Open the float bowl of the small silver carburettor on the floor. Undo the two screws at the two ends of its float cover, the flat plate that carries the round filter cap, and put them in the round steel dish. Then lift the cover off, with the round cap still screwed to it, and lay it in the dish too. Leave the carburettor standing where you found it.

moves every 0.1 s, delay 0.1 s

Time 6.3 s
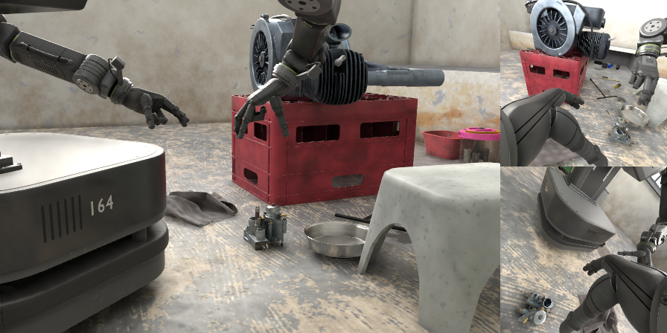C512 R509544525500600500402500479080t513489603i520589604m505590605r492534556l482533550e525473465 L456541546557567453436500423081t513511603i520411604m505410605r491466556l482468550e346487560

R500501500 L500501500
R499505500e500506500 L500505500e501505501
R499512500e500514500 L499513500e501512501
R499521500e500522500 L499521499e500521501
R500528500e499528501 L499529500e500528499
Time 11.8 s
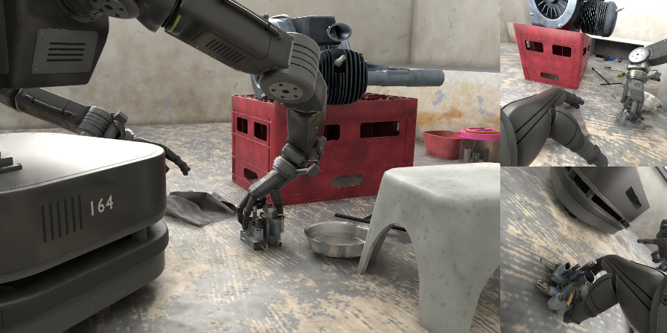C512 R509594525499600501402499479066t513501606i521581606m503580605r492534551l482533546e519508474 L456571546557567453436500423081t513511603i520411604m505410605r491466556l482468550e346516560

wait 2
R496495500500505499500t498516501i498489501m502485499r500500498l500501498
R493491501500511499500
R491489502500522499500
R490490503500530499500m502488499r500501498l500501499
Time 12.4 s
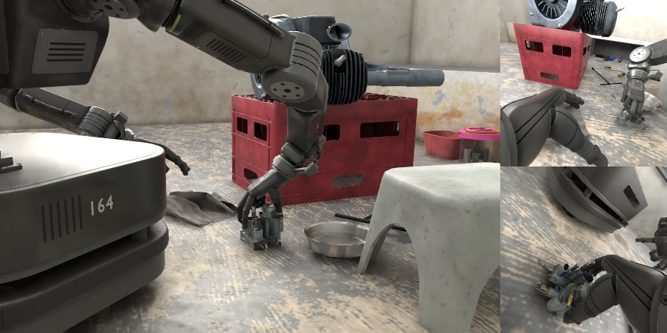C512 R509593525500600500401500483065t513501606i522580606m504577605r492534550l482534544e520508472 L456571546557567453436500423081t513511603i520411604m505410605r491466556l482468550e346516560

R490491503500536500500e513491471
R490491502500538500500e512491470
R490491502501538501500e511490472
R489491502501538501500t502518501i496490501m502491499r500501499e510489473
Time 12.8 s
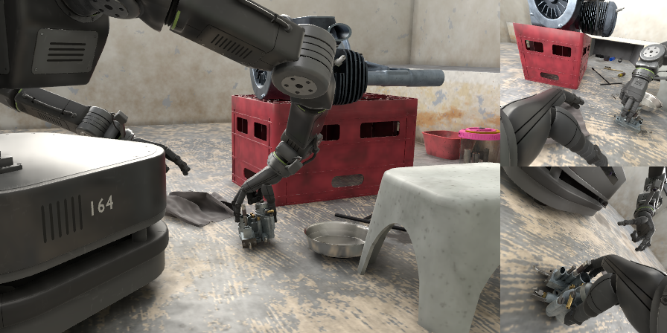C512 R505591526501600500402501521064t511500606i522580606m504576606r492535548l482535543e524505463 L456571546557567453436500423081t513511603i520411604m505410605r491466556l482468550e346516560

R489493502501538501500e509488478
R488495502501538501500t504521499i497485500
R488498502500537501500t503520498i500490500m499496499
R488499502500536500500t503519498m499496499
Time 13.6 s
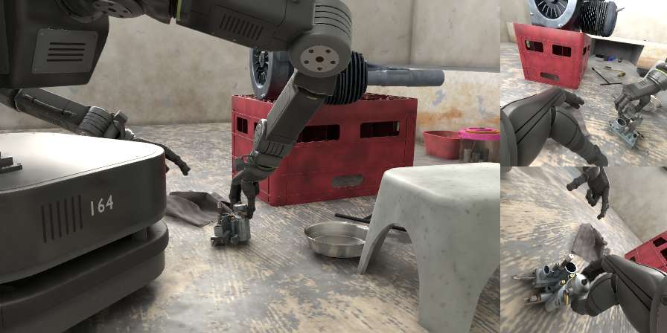C512 R498588527501600499451501587028t512521604i520566605m505560603r492536547l482535543e529496454 L456571546557567453436500423081t513511603i520411604m505410605r491466556l482468550e346516560

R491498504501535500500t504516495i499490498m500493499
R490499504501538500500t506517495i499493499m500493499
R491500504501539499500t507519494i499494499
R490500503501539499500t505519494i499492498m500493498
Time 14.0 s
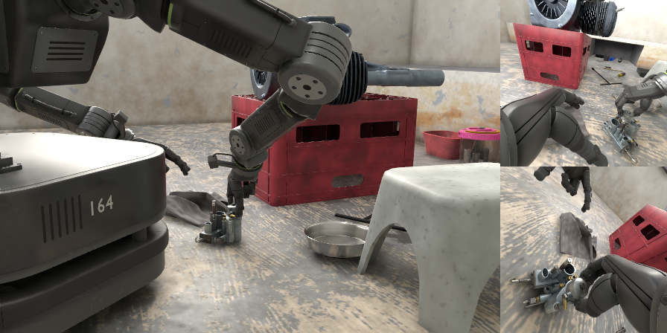C512 R494587528499600500486500599016t510524603i520556604m505551603r492536547l482535543e525507446 L456571546557567453436500423081t513511603i520411604m505410605r491466556l482468550e346516560

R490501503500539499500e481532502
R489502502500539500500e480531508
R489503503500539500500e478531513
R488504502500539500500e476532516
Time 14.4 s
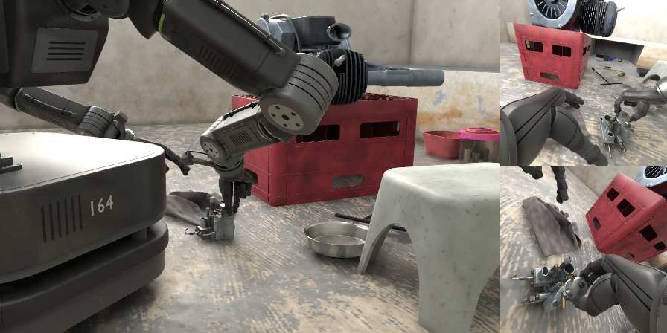C512 R491587529500600501530499595015t510525603i521556604m505550603r492536547l482535543e519518444 L456571546557567453436500423081t513511603i520411604m505410605r491466556l482468550e346516560

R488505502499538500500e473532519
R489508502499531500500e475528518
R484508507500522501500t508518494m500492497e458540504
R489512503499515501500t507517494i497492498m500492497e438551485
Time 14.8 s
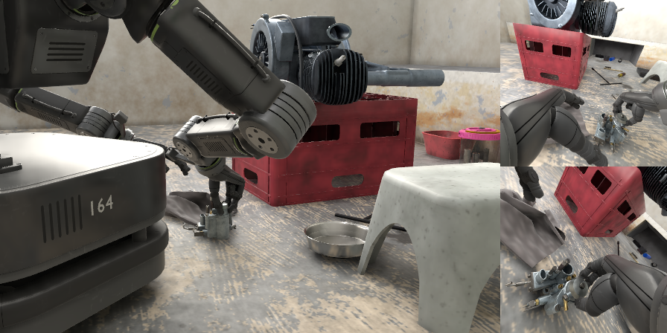C512 R487587530500600502567498574015t508525603i521555604m505551603r492536547l482535543e512528449 L456571546557567453436500423081t513511603i520411604m505410605r491466556l482468550e346516560

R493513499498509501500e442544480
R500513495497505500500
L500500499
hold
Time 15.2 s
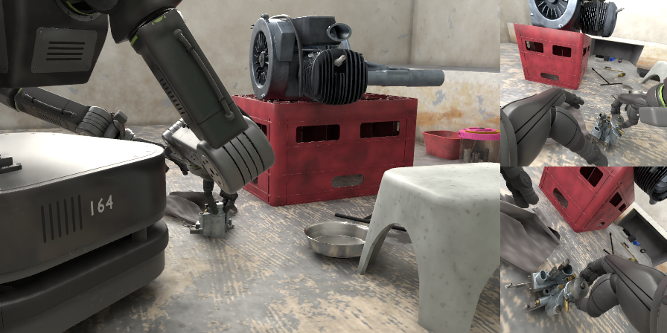C512 R485588532500600503576498564015t507525603i521554604m505552604r492536547l482535543e496541445 L455570546558567453437500423081t513511603i520411604m505410605r491466556l482468550e346516560

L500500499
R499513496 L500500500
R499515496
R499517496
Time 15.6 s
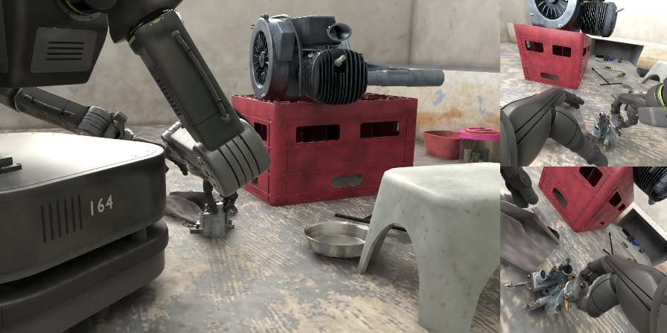C512 R485588532501600503577497564015t507525602i521554604m506552604r492536547l482535543e495541444 L455571546557567453436500423081t513511603i520411604m505410605r491466556l482468550e346516560

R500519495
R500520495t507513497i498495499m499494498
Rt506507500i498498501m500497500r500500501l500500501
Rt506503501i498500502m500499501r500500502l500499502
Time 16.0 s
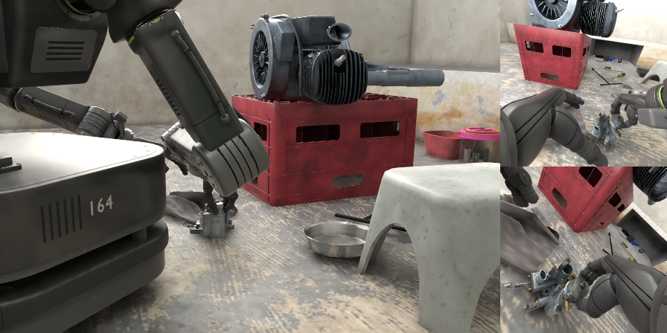C512 R485588532501600504577497564015t507524602i521554603m505551603r492536547l482535543e495541444 L455570546558567453436500423081t513511603i520411604m505410605r491466556l482468550e346516560

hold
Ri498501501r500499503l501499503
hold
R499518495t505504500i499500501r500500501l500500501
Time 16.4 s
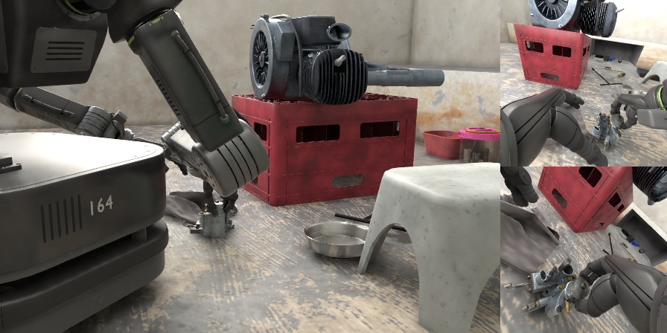C512 R485588532501600504577496564018t506522604i521553603m505551604r492535550l482534545e495541444 L455570546558567453436500423081t513511603i520411604m505410605r491466556l482468550e346516560

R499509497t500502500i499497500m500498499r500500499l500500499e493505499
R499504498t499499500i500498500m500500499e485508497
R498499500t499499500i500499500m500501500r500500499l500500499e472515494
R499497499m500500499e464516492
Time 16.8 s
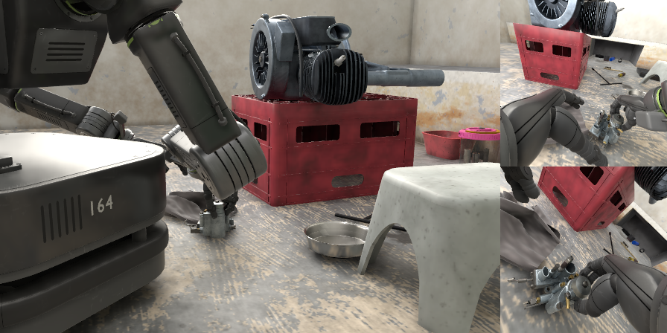C512 R485589532501600503577497564021t506520604i522556604m505553605r492535550l482534545e493543444 L455571546557567453436500423081t513511603i520411604m505410605r491466556l482468550e346516560

R499496499i499499500m500501500r500501499e469513494
R500497498t501495500i499503500m500507500r500501500e481507496
Rt503490500i499512501m500515501r500500502l500499502
Rt505485500i499521500m500519500l500499503
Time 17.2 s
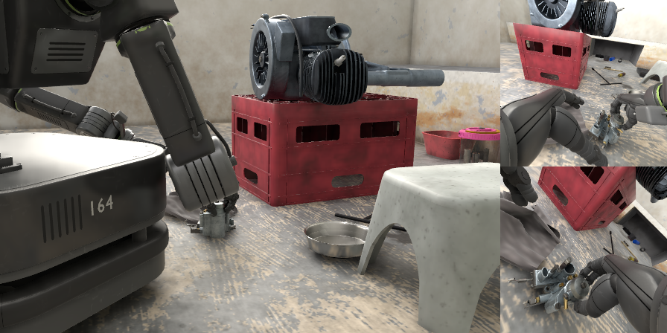C512 R485588532500600501577499564024t506519604i522558604m505555604r492536549l482534545e484547442 L455571546557567453436500423081t513511603i520411604m505410605r491466556l482468550e346516560

R500500500t505483500i499529499m500522500r500498505
Rt503482500i496527496m500521499r500498503l501500503
Rt502483499i498512499m500517500r500499503l501500501
Ri499501501l500500501
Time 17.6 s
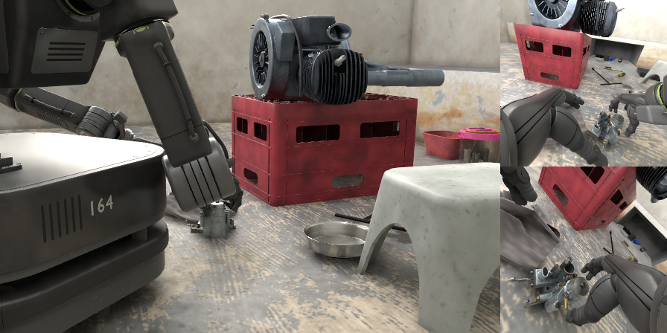C512 R485588531500600501577499564070t511500604i521587604m505580605r492534554l482533548e483547442 L455571546557567453436500423081t513511603i520411604m505410605r491466556l482468550e346516560

Rt501495499i501497502l500500501
hold
hold
Rl500500501
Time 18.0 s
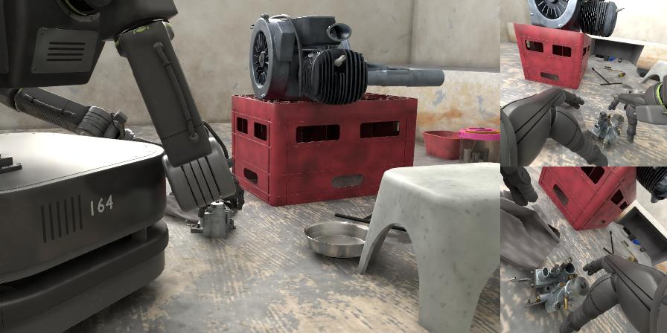C512 R485588532500600501577499564080t513489603i520589604m505590605r492534555l482533550e483547442 L455571546557567453436500423081t513511603i520411604m505410605r491466556l482468550e346516560

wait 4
R500496501500495500500
R501492502500489500500
R501488503500483500500
R501486504500480500500
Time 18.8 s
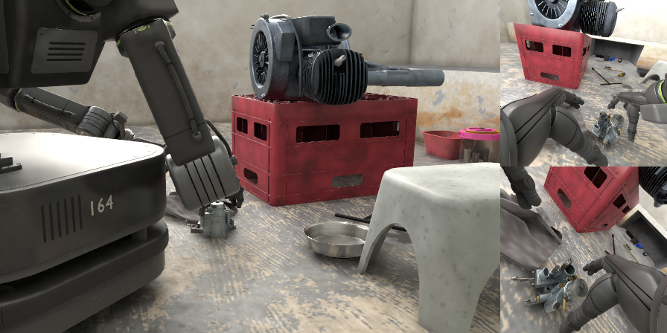C512 R485586532500600500572500569080t513489603i520589604m505590605r492534555l482533550e484547441 L455571546557567453436500423081t513511603i520411604m505410605r491466556l482468550e346516560

R501484506500478500500
R500484507500477500500
R500485507500477500500
R499485507500477500500
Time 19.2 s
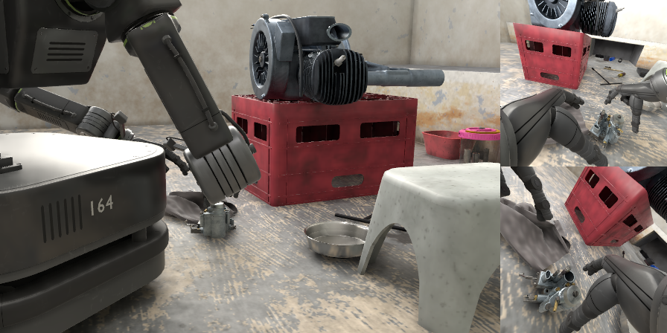C512 R485581534501600500552500585080t513489603i520589604m505590605r492534555l482533550e492543441 L455571546557567453436500423081t513511603i520411604m505410605r491466556l482468550e346516560

R498485507500477501500
R497485508500478501500
R497487507500480501500
R497490506500483500500
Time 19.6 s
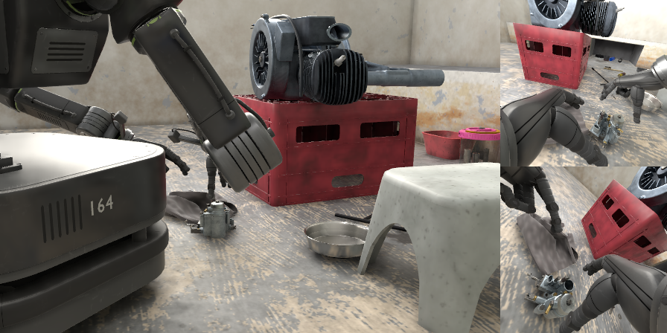C512 R485577536500600500527500596080t513489603i520589604m505590605r492534555l482533550e499538442 L455571546557567453436500423081t513511603i520411604m505410605r491466556l482468550e346516560

R498493504500488500500
hold
hold
hold
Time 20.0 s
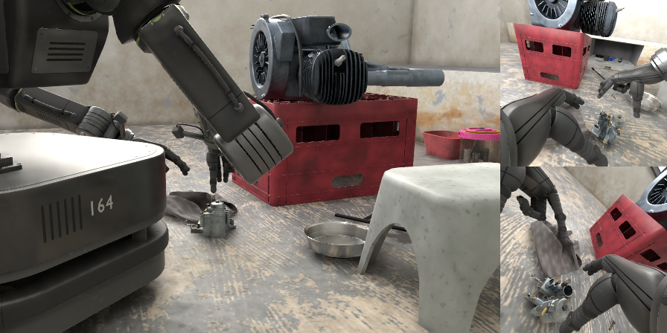C512 R484575538500600500514500599080t513489603i520589604m505590605r492534555l482533550e503536443 L455571546557567453436500423081t513511603i520411604m505410605r491466556l482468550e346516560

R500513500
R500527500
R500536500500499500500
R500536500
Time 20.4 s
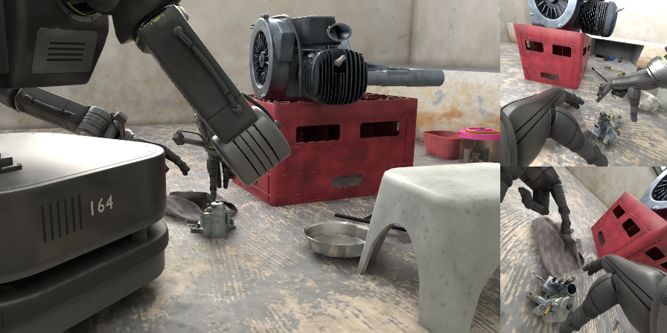C512 R484580538500600500514500599080t513489603i520589604m505590605r492534555l482533550e502536443 L455571546557567453436500423081t513511603i520411604m505410605r491466556l482468550e346516560

R500531500
R499527499
R500521499
R500515500
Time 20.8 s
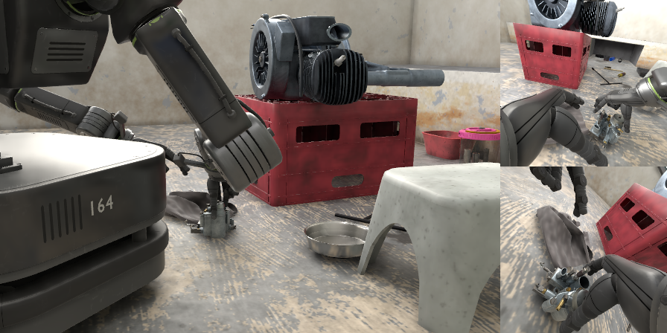C512 R484591538500600500513500599080t513489603i520589604m505590605r492534555l482533550e499539442 L455571546557567453436500423081t513511603i520411604m505410605r491466556l482468550e346516560

R500509500
hold
Rt500504501
hold
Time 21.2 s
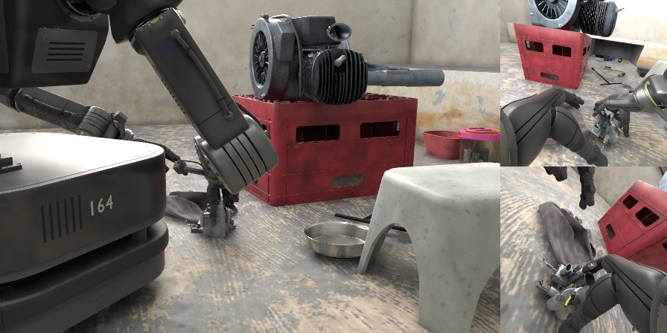C512 R484594538500600500513500599080t513487602i520589604m505590605r492534555l482533550e498539442 L455571546557567453436500423081t513511603i520411604m505410605r491466556l482468550e346516560

Rt499504501
Rt499507502i500497501m500497500
Rt499505502i500495501m500494500
hold
Rt500503501i500495500m500494500
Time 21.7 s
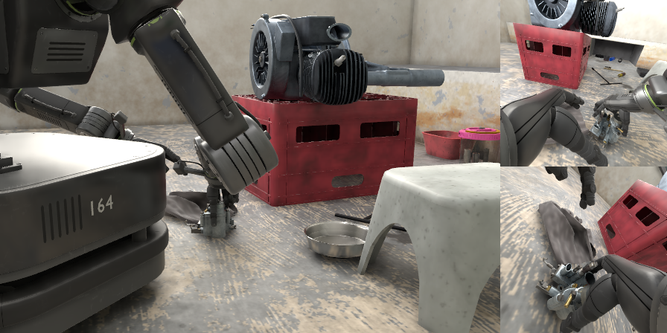C512 R484594538500600500514500599080t513491604i520586605m505587605r492534555l482533550e498539442 L455571546557567453436500423081t513511603i520411604m505410605r491466556l482468550e346516560

Ri500495500m500494500
Rt500502501m500494501
R500500501i500495500m500500501
Rt500511502i500498500m500496500l500500499
Rt501525504i499493501m500490500r500500498l500500498
Rt501536501i499486501m500483498l501500498
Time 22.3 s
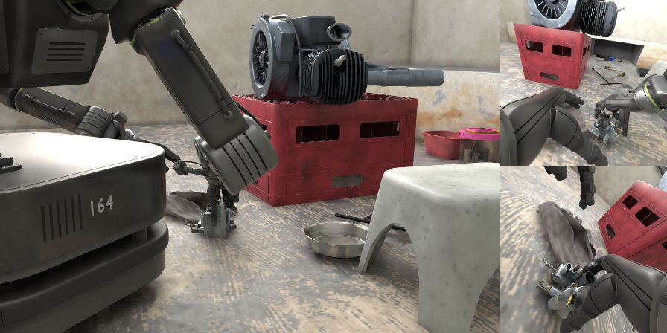C512 R484594538500600500513500599076t512492604i520579605m505582606r492534555l482533550e498539442 L455571546557567453436500423081t513511603i520411604m505410605r491466556l482468550e346516560

Rt501534500i499483501m500481498r500500497l501500498
Rt500528499i499481500m500479497l501501498
hold
Rr500500498l500500498
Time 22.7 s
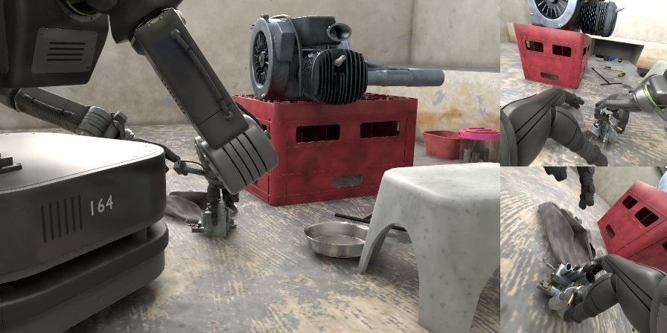C512 R484594538500600500513500599064t513503606i521578606m505581605r492534553l483533547e498539442 L455571546557567453436500423081t513511603i520411604m505410605r491466556l482468550e346516560

Ri497484500l500500498
hold
hold
R501497499499506500500r500500498l500500498
R502494497499512500500e494504498
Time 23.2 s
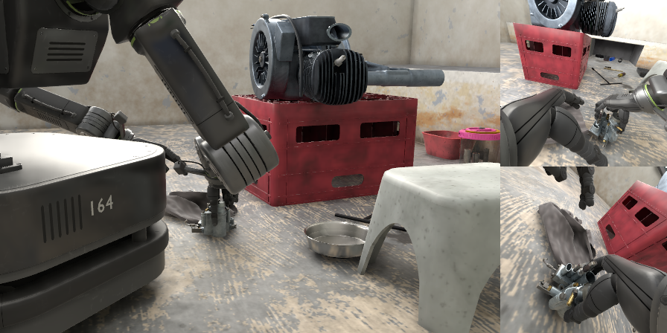C512 R484594538500600500513500599063t513503606i522576606m504581605r492534552l482534545e498539442 L455571546557567453436500423081t513511603i520411604m505410605r491466556l482468550e346516560

R503491495500520499500
R504490494500525499500
R504490493500528499500i496488500m502479497r500500498l500501499
R504492491500529500500
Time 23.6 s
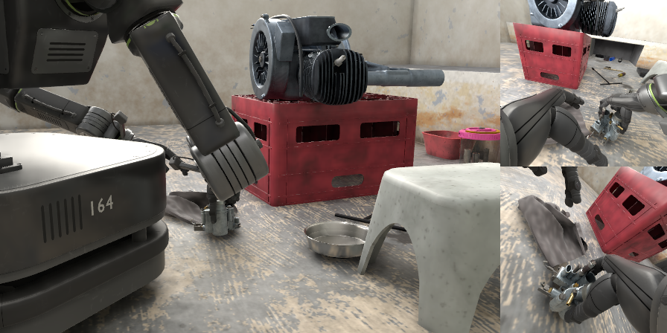C512 R485592536500600500536500593062t512503606i522573606m503581605r492535551l482533544e494542441 L455571546557567453436500423081t513511603i520411604m505410605r491466556l482468550e346516560

R504492490500529499500
R504495490500528499500
R504498491500525499500e480508501
R503502492500520500500e489504502
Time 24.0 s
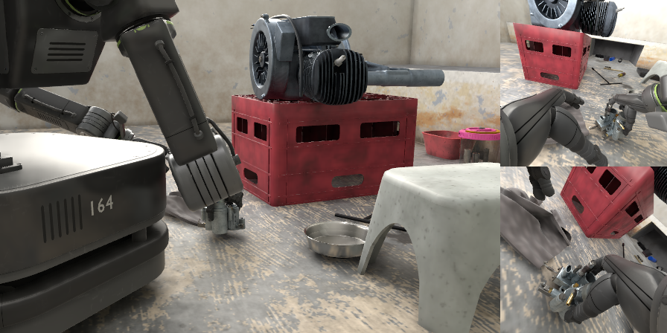C512 R487590533500600500564500577062t512503606i521574606m503581605r492535550l482534543e486546440 L455571546557567453436500423081t513511603i520411604m505410605r491466556l482468550e346516560

R503501495500513500500e497501502
R501500498r500500498l500501500
hold
R500498500500500499500
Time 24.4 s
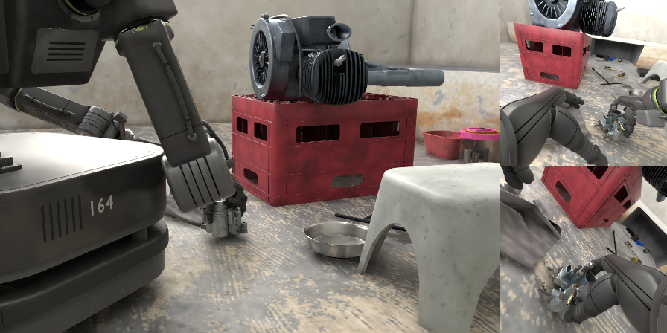C512 R487591531499600500575501566062t512503606i521574606m503581605r492535550l482535543e483547440 L455571546557567453436500423081t513511603i520411604m505410605r491466556l482468550e346516560

hold
hold
R500500500
R500502500
R500503500i496488500m503478498r500501498
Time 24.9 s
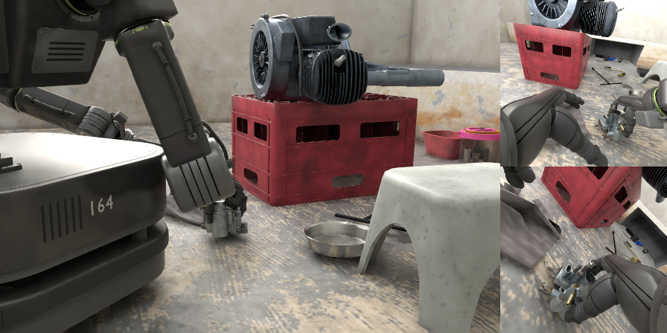C512 R487591531500600500575500566062t512503606i521574606m503581605r492536550l482535543e483547441 L455571546557567453436500423081t513511603i520411604m505410605r491466556l482468550e346516560

R500504500
hold
hold
hold
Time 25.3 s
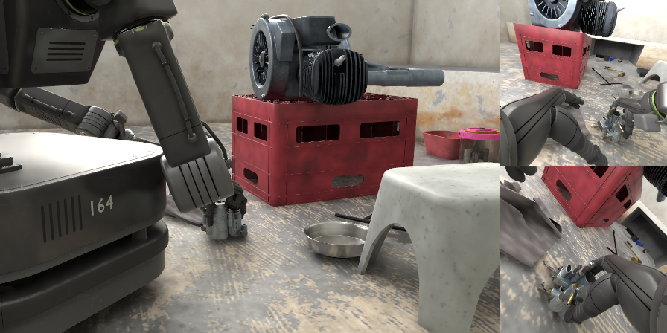C512 R487593531500600500575500566062t512502606i521574606m504581606r491537549l482535543e483547440 L455571546557567453436500423081t513511603i520411604m505410605r491466556l482468550e346516560

R499502500t500513501i498494500m501489500
Rt500501500i500500501m500499500r500499500
Rt500499500i500501500m500501500r500500501
R500501500t500499500i500502500m500502500r500500501
Rt500500501i500502500m500502500r500501500
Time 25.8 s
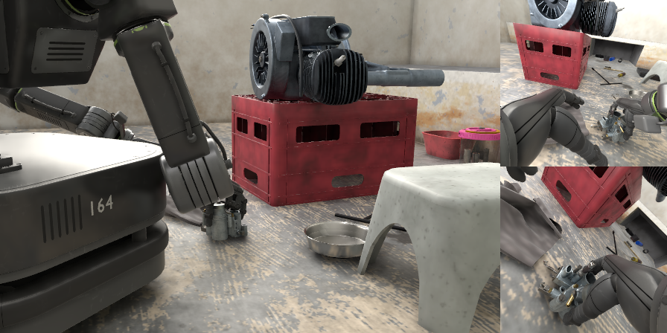C512 R487593531500600501575499566067t513499605i521575606m504583605r491537549l482535543e482547440 L455571546557567453436500423081t513511603i520411604m505410605r491466556l482468550e346516560

Rt500500501i500502500m500502500
Rt500496499i499511499m501506500r500499501l500498502
Rt500496499i498512498m501506500r500497504l500499502
Rt500495499i498511497m501504500l500498505
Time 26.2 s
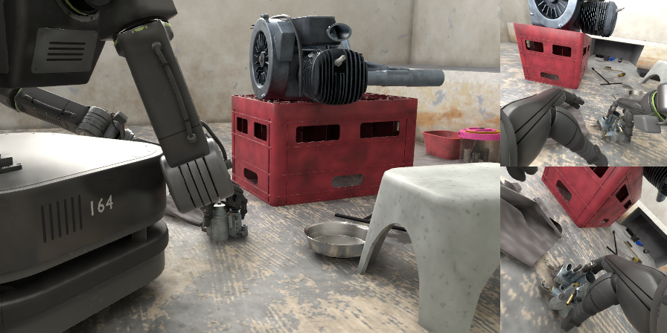C512 R487593531500600500575499566080t512493604i521585606m504587606r491537550l482534544e482547440 L455571546557567453436500423081t513511603i520411604m505410605r491466556l482468550e346516560

R499500500t500495498i499506497r500498504l500500503
Rt500497499r500499504l500500502
Rt500499500i500501500r500499505l501500501
Rt500501501i500501500r501499505l501500501
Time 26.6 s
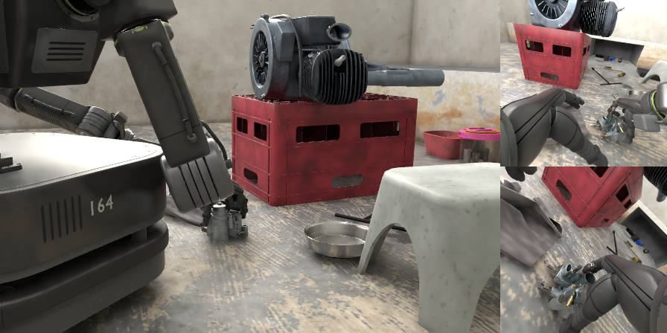C512 R487593531500600500575500566080t513488603i519591604m505590606r491534554l481534547e483547440 L455571546557567453436500423081t513511603i520411604m505410605r491466556l482468550e346516560

Rr501498504l500500501
Ri501499500r500499502l500500501
Ri501499500r500499501l500499502
Ri501499500
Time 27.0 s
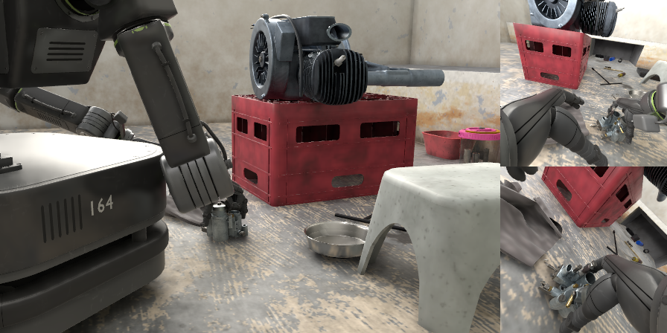C512 R487593531500600500575500566080t513490603i519590604m505590606r492533558l482533549e482547440 L455571546557567453436500423081t513511603i520411604m505410605r491466556l482468550e346516560

Rr500499500
hold
Ri500503499r500499499
Rr500500499
hold
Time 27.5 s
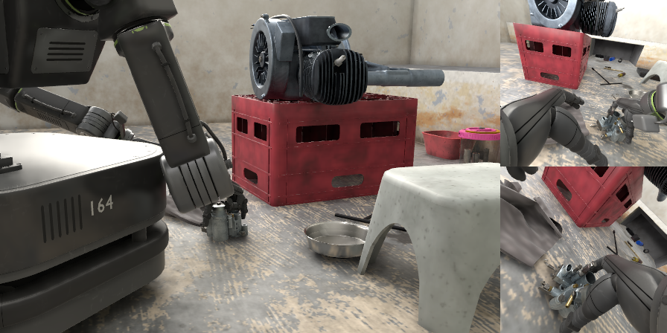C512 R487593531500600500575500566080t513490603i520588605m505590606r492532558l482532550e482547441 L455571546557567453436500423081t513511603i520411604m505410605r491466556l482468550e346516560

Rr500500498
Rr500501498
Rr500501498
Rr500501498
Rr500501498
Ri501499500
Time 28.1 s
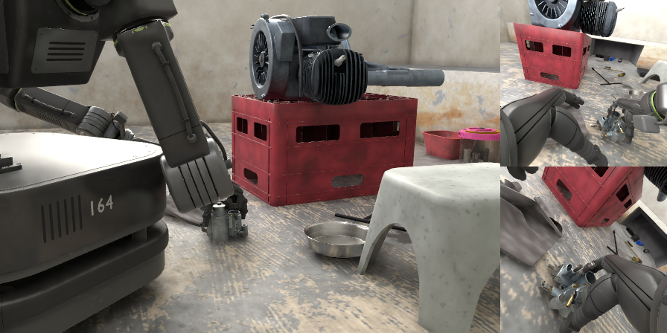C512 R487593531500600500575500566080t513490603i520591604m505590606r492534555l482532550e482547440 L455571546557567453436500423081t513511603i520411604m505410605r491466556l482468550e346516560

hold
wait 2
Ri499500501r500500501
hold
hold
